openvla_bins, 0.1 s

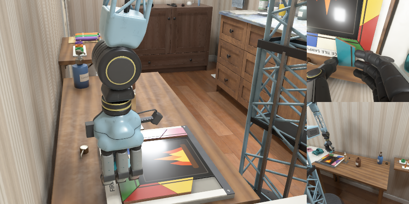R -83 168 696, -4 88 48, 33 47 -82, 45, tips 0 -68 178, 30 0 169, 0 0 169, -30 -2 169. Camera 514, 1 -91 -41

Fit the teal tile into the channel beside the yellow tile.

132 127 128 128 156 140 50 128 128 128 128 128 128 128 128 128 128 128 128
